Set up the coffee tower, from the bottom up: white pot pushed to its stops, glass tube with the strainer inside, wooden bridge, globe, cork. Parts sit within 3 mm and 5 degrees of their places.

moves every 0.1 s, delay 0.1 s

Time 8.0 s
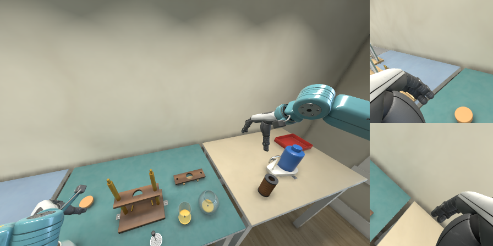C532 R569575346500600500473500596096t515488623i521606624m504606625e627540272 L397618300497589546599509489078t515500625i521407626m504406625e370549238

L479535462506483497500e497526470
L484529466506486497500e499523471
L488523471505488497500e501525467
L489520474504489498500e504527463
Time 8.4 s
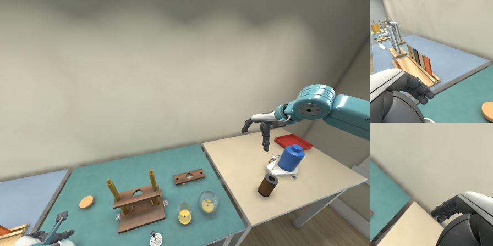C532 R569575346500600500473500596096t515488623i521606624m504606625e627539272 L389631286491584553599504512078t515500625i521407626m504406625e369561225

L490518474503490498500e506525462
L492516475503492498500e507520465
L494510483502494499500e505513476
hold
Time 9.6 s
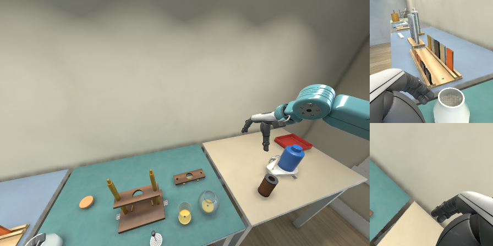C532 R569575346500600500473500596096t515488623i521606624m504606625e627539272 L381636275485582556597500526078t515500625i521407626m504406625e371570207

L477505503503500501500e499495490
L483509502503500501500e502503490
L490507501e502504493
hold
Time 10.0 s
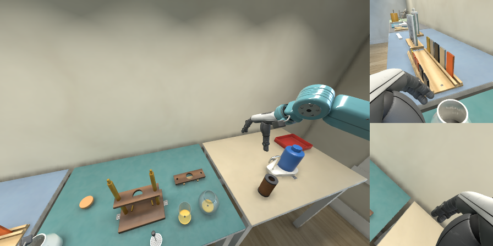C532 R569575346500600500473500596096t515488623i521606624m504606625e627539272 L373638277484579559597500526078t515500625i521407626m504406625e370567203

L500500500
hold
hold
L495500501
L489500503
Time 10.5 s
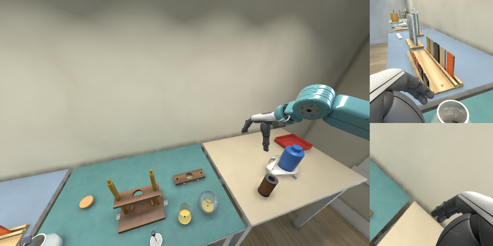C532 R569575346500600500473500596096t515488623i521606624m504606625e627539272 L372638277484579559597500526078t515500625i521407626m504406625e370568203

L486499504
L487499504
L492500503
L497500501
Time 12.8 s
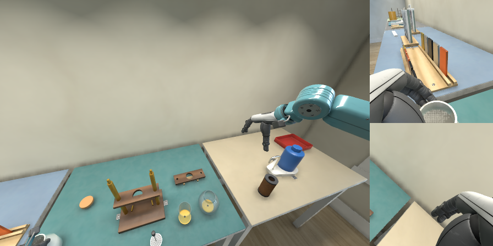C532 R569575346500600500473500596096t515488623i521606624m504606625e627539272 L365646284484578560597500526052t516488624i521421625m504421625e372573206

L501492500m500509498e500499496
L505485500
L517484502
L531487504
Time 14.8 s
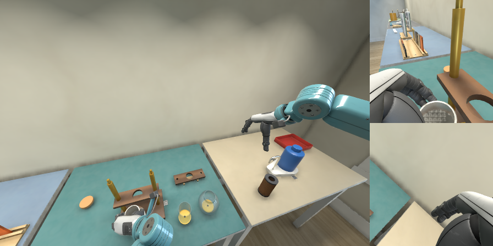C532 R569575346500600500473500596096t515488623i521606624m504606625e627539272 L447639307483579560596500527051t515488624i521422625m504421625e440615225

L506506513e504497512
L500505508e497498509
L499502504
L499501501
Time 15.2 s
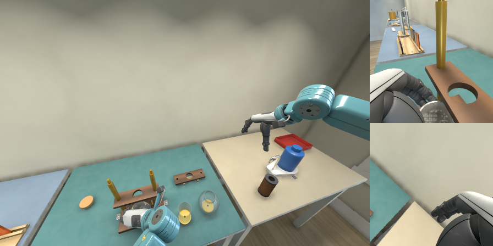C532 R569575346500600500473500596096t515488623i521606624m504606625e627540272 L450642312484579560596500527051t515488624i522422625m504421625e443614230

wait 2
Lt501485499i499509499m501506500
Lt500495500i500503500m500502500
Lt500501500i500499500m500499500
Li500498500m500498500
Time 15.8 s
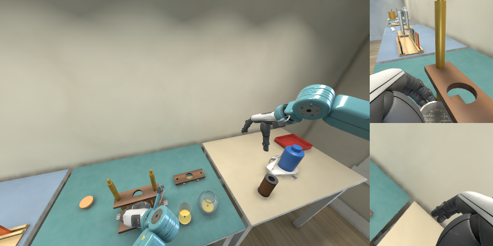C532 R569575346500600500473500596096t515488623i521606624m504606625e627539272 L450642312484579560596500526052t516489624i521422625m504422625e443614231

Lt500501500i500498500m500497500
Lt500501500i500498500m500497500
Lt500505500i500494500m500494500
Lt499508500i500491500m500492500
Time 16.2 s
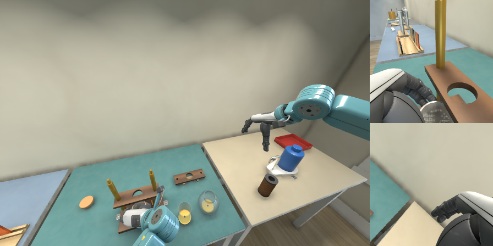C532 R569575346500600500473500596096t515488623i521606624m504606625e627539272 L450642312484579560596500526057t516491624i522420625m504419625e442614231

Lt499505500m500493500
hold
L501500499
L503501492499499500500
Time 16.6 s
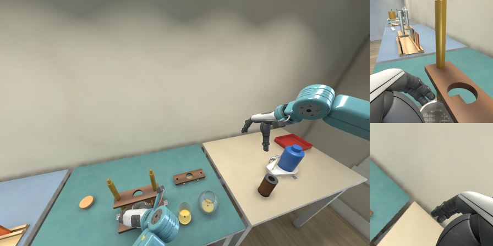C532 R569575346500600500473500596096t515488623i521606624m504606625e627539272 L450642312484579560596500526071t515497624i522411625m504411625e442614231

L505502483497498499500t500497500i499503500m500503500
L507506478496498499500t500495500i499505500m500505500
L507510477496497499500t500495500m500505500
L507515480495497499500t500495500i500505500m500505500
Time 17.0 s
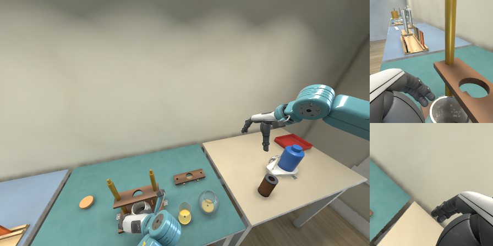C532 R569575346500600500473500596096t515488623i521606624m504606625e627540272 L452643306484581557596500528066t515494624i521413625m504413625e444615227

L506519485495497498500t500496500i500505500m500505500e504501494
L503522494496498498500t500496500e499500503
L500521503496498499500t500498500i500501500m500501500e496498512
L497514510496498499500t500492500i500505500m500503500e494496519
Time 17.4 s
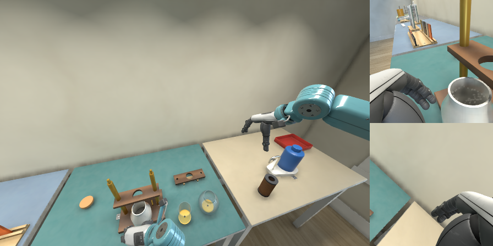C532 R569575346500600500473500596096t515488623i521606624m504606625e626539272 L454651299483585551595499532055t515489624i521419625m504419625e445615225

L496507514t500499500i500501500m500501500e494495521
L495503517499499499500t500493500i500505500m500503500e495495519
L494501518t500502500i500498500m500499500e494495519
L493500519e492494520
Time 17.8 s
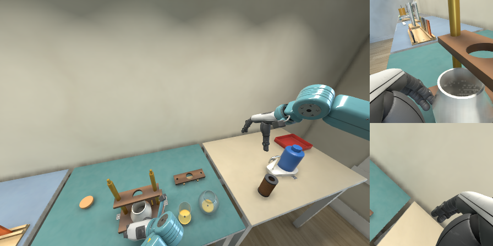C532 R569575346500600500473500596096t515488623i521606624m504606625e627539272 L452655304483586547594500534049t515485624i521422625m504421625e443614232

L493499518t500503500i501497500e494494518
L495499515
L497500510t501501500
L498500505
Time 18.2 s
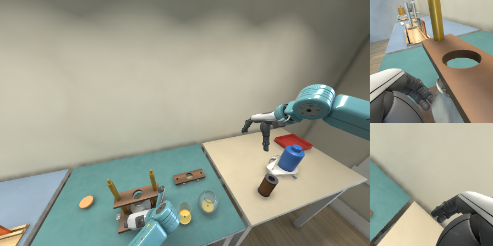C532 R569575346500600500473500596096t515488623i521606624m504606625e627539272 L450655311483586547594500535052t515487624i521419626m504420625e441611239

hold
Li500501500
hold
Lt502499500
R496504499500498500500t500505501i500495501m500494500 L500497497500501501500t502502500i500498500m500497500
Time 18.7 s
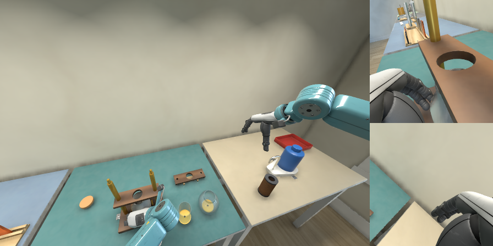C532 R569575346500600500473500596096t515488623i521606624m504606625e627539272 L449655313483587547594499535054t514488624i521419625m504420625e441611240

R488510496500496500500t500511501i500489501m500489500 L502491489500502501500
R478518492500492500500t500508501i500493501m500488500 L498485481498506501500
R469525488500489500500t500506500i500495500m500495500 L488481476497512502500t500501500
R463530485500487500500t500502500i500499500 L479481477496516503500t499500500
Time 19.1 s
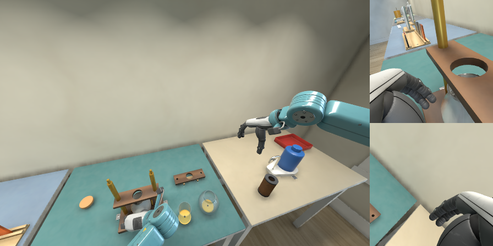C532 R562580344500600500465500594084t515497624i521597626m504595625e626540273 L449650307485587547596501529057t516490624i521417625m504417625e438612237

R461532484500486500500t500508501i500494501m500499500 L473483482495518504500
R461533484500486500500t500501500i500501500m500499500 L471485487495518504500e463498475
R462534483500487500500t500507500i500497500m500497500 L470488491495518504500e470498470
R462534483500487501500t500498499i500501499m500499500 L470490493495518504500e470496472
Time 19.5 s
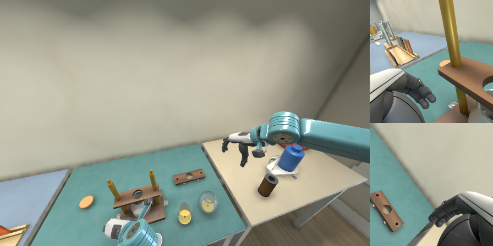C532 R548592338501600500450500586077t515502625i521593626m504594625e623543279 L440644301491589544600507506058t515490624i521417625m504417625e422613227

R461533484500487501500t500504500i500498500m500498500 L470490495496519504500
R461533485500488500500t500496500i500501500m500501500 L471491497496518504500
R461534484500488500500m500501500 L473491498496518504500
R462534483500488500500m500501500e477518524 L474491499495518503500t500494500i500505500m500506500
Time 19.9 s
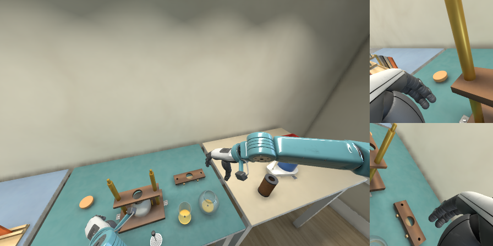C532 R530608331500600500433500574076t515502625i521593626m504593625e617549289 L426640298498592539596512476058t515490624i521417625m504417625e408609217

R462533482500489500500e475519523 L475490499495519503500t500489500i500511500m500511500
R462532481500489500500e472522521 L476490499495519504500t500499500i500501500m500502500
R463532479500489501500e472525517 L477489499496518504500t500494499i500503499m500501499
R464531477500490501500e472525514 L479489499496518503500t500499500i500503500m500502500
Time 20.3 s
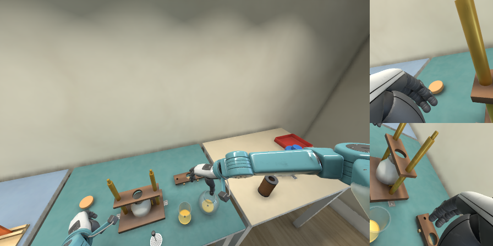C532 R514621323501600500422501562078t515500625i521593626m504594625e606557298 L416636297503595532585514450046t515484624i521423626m504423625e392599213

R465531477500490500500 L481488499495518503500t500496500m500505500
R469527479500491500500 L481487498495518504500t500496500i500504500
R476521483500494500500 L482487498496519503500t500499500i500501500m499500500
R486512489500496500500 L483486498496519503500t500493499i500505499m500502500
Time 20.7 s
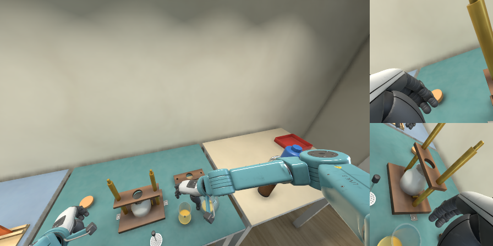C532 R501634314500600500414501551078t515500625i521593626m504594625e594568304 L408631296506597525569514429037t515479624i521427625m504427625e380586208

R494505495 L485486498495518503500t500499500i500502500
L486485498495518504500t500497500i500503500
L487485498496518504500t501491498i500506499m500504499
L487485497496519503500t500498500i500501500m500501500
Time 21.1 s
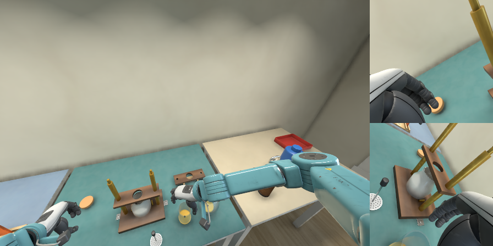C532 R498636312501600500413501549078t515500625i521593626m504594625e590571304 L402625295506598517547512412032t515476624i521431625m504429625e371571205

R500500500 L488485497495519503500t500503500i500498500
L489485497495518503500t499506501i500496501
L490486496495518503500
L490486496495518504500m500499500
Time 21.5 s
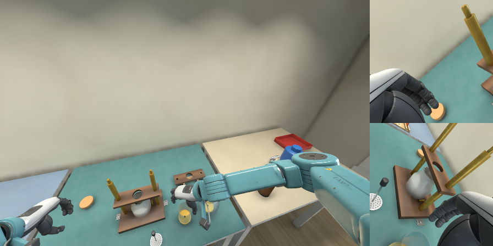C532 R498636312500600500413501549078t515500625i521593626m504594625e590571304 L397619294505600508521507403032t515476624i521430625m504430625e367558202

L491486496495518504500
L493487497496516503500
L495490498497513502500
L497494498498509501500
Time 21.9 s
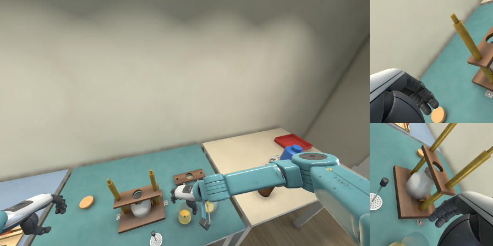C532 R498636312500600500413501549078t515500625i521593626m504594625e590571304 L394613292501600502497502400033t515477624i521430626m504429625e366551201

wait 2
L500500500
hold
R500502500t500502500i500499500m500497500
R501510500t500504500i500497500m500495500
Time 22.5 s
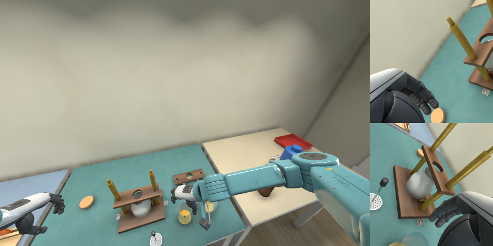C532 R498636312500600500413501549078t515500625i521593626m504594625e590571304 L393612292501600500492500400033t515477624i521430626m504429625e366549201

R501518500501500501500t500504500m500495500
R501522500t500503500i500496500
R500521500t500502500i500499500m500499500
R500514500t500508500i500496500m500497500
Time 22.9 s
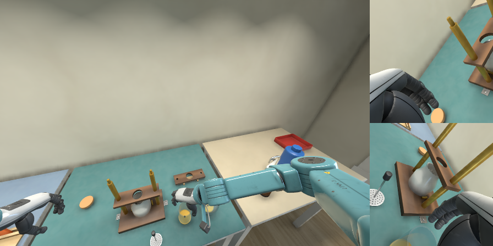C532 R498642312500600500413499549071t515504625i521590626m504589625e590574303 L393612292501600500492500400033t515477624i521430626m504429625e366549201

R500506499t500504500m500495500
Rt500508500i500492500m500490500
Rt500503500i500490500m500495500
Rt500503500i500496500m500495500
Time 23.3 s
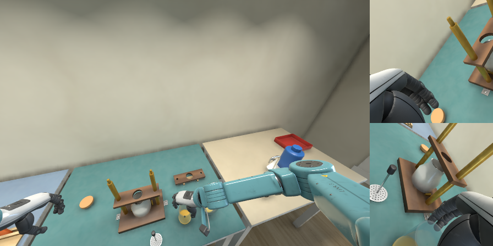C532 R498646312500600501413499549060t515510625i521585626m504583625e590576302 L393612292501600500492500400033t515477624i521430626m504429625e366549201

Rt500498500i500496500m500499500
Rt500505499m500498499
R500498500t500513499i500492499m500496499
R499490500t501520498i500490499m500494499
R495479499t501518498i500490498e498489508
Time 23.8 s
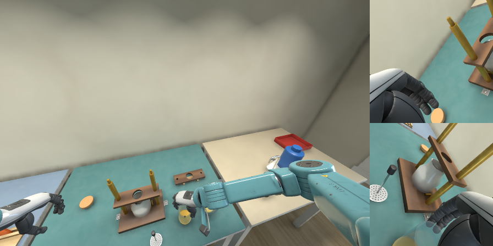C532 R498645312500600500413499549053t515512624i521580626m504580625e590576302 L393612292501600500492500400033t515477624i521430626m504429625e366549201

R485469496t501519497i499487498m500492499
R475463492
R468460490t501519497
R464460490i500487498
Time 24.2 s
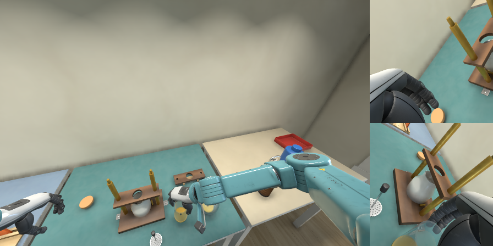C532 R493634310500600501413499549051t515513624i521579625m504579625e586572306 L393612292501600500492500400033t515477624i521430626m504429625e366549200

R462461492
R461462494e458485517
R460463498
R459465503
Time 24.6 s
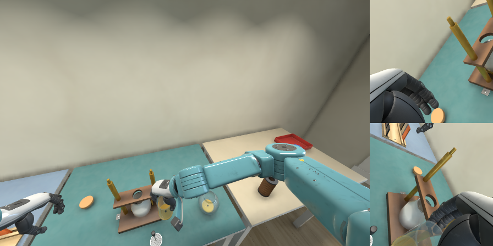C532 R477618307500600501413500549051t515513624i521579625m504579625e570568313 L393612292500600500492500400033t515477624i521430626m504429625e366549200

R458470511
R457478519
R459491526
R463502529
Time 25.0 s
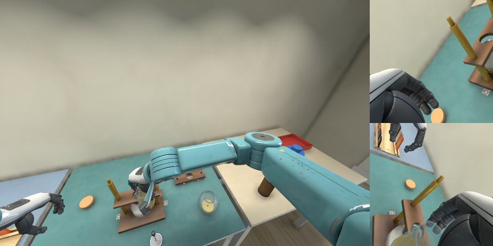C532 R460606311500600500413500549051t515513624i521579625m504579625e553562316 L393612292500600500492500400033t515477624i521430626m504429625e366549200

R472508525
R481508517
R491505509
hold
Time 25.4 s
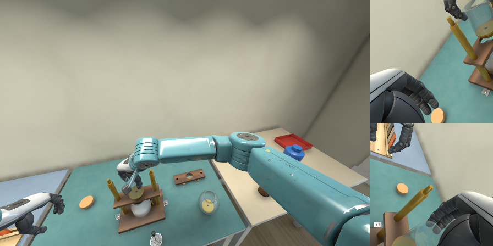C532 R448607320500600500413500549051t515513624i521579625m504579625e542561315 L393612292501600500492500400033t515477624i521430626m504429625e366549200

hold
hold
R500501500
R500503500501500500500e499496501
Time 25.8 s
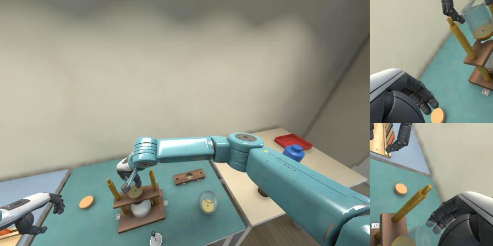C532 R447608321500600500413499549051t515513624i521579625m504579625e542562315 L393612292501600500492500400033t515477624i521430626m504429625e366549200

R500504500501500499500e498497500
R500503500502500499500
R500503499
R500504499
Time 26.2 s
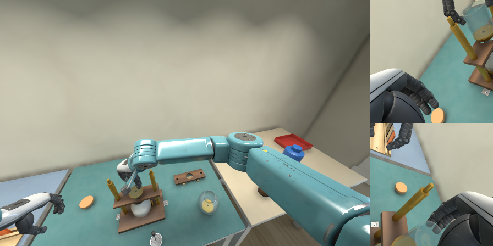C532 R447609322500600502413499549051t515513624i521579625m504579625e541561315 L393612292501600500492500400033t515477624i521430626m504429625e366549201

R500504500500500499500
R500504500
R500504500
R500505500
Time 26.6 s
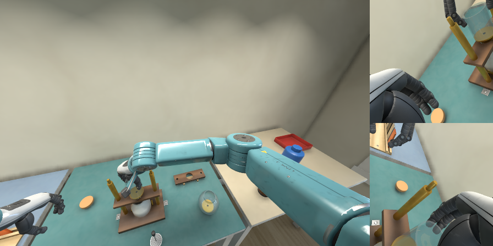C532 R447611321501600503413500549051t515513624i521579625m504579625e541562315 L393612292501600500492500400033t515477624i521430626m504429625e366549200

R500505500
R500505500
R500505500
R500505500
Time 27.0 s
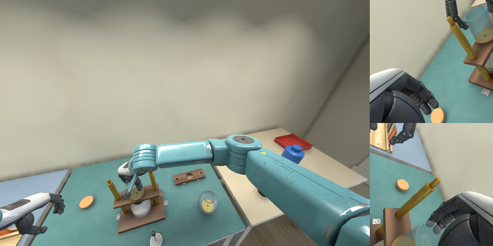C532 R447613321501600503413500549051t515513624i521579625m504579625e541563314 L393612292501600500492500400033t515477624i521430626m504429625e366549200

R500503500
R500501500
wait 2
Rt501510499i499494499m500496499
R500501500t501500500i500500501m500499500
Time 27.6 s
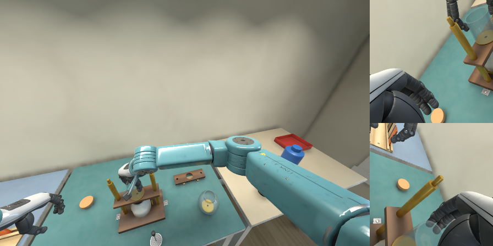C532 R447615321501600503413500549051t515513624i521579625m504579625e541564314 L393612292501600500492500400033t515477624i521430626m504429625e366549201

Rt500499500i500501500m500501500
Rt500499500i500502500m500502500
Rt500499500i500502500m500503500
Rt500498500i500503500m500503500
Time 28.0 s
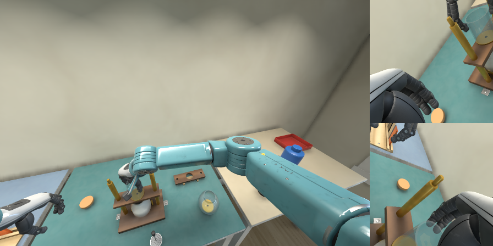C532 R447615321501600503413500549055t516511624i521581626m504581625e541564314 L393612292501600500492500400033t515477624i521430626m504429625e366549201

R500500500t500492500i500508500m500508500
Rt500493500m500508500
hold
Ri500502500
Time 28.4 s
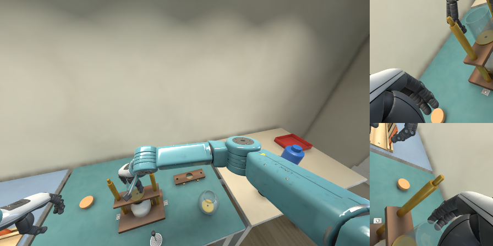C532 R447615321501600503413500549069t516504624i521588626m504588625e541564314 L393612292501600500492500400033t515477624i521430626m504429625e366549201

L506502500500502500500t500498500i500502500
L516505500500505500500t501493499i500505499m500502500
L529509501500509501500t500498500i500502500m500501500
L540513501500512501500t500501500i500499500
